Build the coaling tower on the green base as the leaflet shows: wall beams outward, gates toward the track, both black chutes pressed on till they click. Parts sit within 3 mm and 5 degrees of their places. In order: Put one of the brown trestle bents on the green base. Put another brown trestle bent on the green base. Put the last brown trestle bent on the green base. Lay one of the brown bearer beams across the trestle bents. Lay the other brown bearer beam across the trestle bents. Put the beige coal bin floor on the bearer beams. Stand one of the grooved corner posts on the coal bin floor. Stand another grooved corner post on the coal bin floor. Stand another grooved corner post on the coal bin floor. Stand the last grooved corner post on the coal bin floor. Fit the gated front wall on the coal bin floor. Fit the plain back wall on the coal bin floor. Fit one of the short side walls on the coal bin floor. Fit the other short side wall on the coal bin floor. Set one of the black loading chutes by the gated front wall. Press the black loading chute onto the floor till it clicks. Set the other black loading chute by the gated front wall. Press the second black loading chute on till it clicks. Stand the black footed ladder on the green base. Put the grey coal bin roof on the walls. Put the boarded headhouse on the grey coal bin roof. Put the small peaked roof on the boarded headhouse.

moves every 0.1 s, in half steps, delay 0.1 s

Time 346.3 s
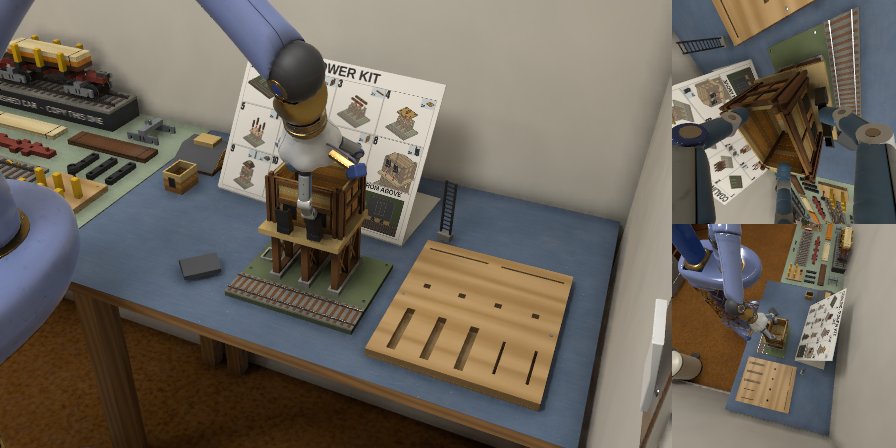C534 R501634477510589544406523475087t500448646i545526647m455526647e433525461

R498508501
R499512503501500502500
R499514503i502502500
Ri503503501
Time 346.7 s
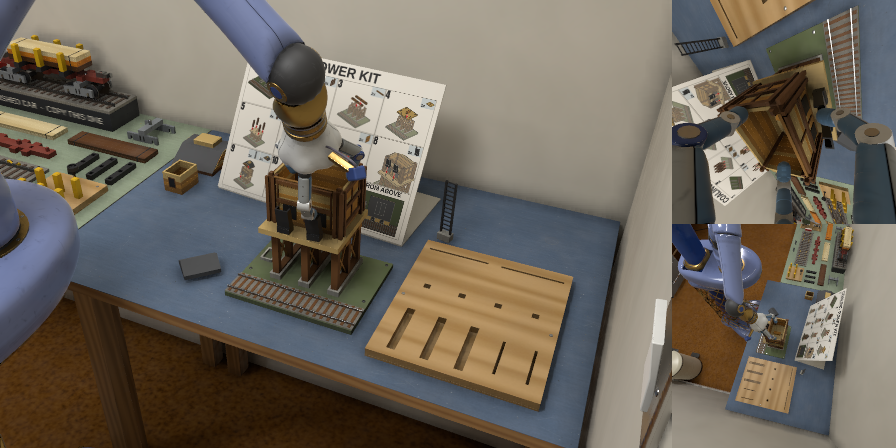C534 R501635477510589545406522476087t500446646i542524646m455526647e434525461

Rt500503501i504503501
Ri506503501
Rt500504501i506504501
Ri507504501
Rt500504500
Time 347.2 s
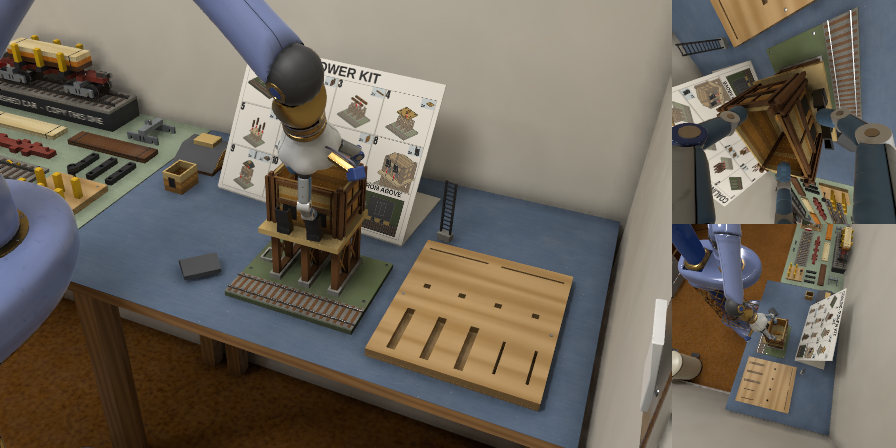C534 R501635477510589544406523476087t500446647i542524646m455526647e434525461

Rt500504500i507504501
Rt500505500i507504501
Ri507504501
hold
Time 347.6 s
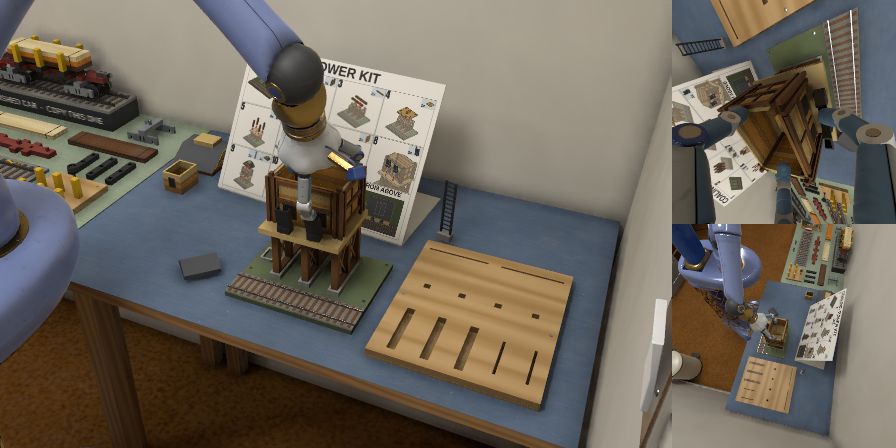C534 R501635477510589544406523476088t500447647i544526646m455526647e434525461

Ri506503501
hold
hold
Ri505502500
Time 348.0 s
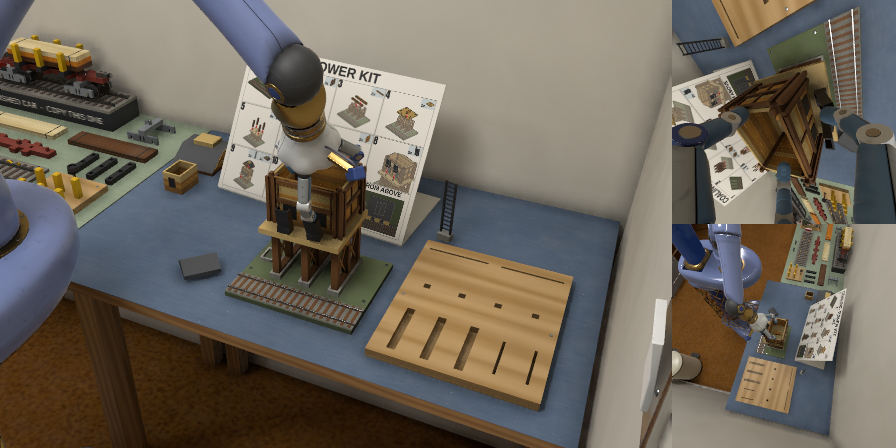C534 R501635477511589545406524476089t500448646i546527647m455526647e434525461

hold
Rt500504501
Ri504502500
hold
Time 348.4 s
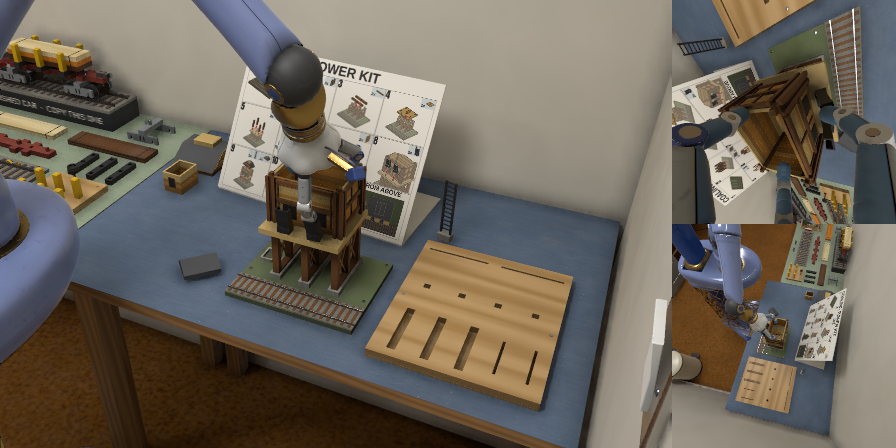C534 R501635477511589545406524476088t500448646i546526647m455526647e434525461

R499516503
R499520503t500504500
R499524503499498507500i503503499
R497526504500498509500
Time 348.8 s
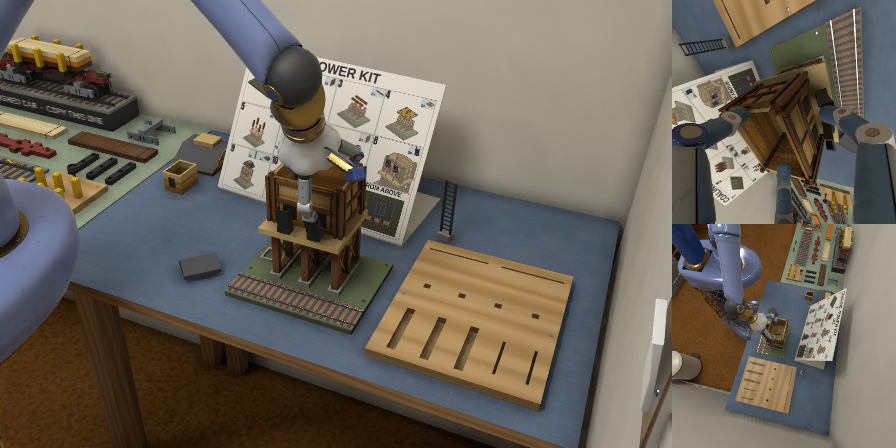C534 R501635477512588545406525476089t500447647i546526647m455526647e434525461

hold
Rt500507501
Rt500508501
Rt500509501
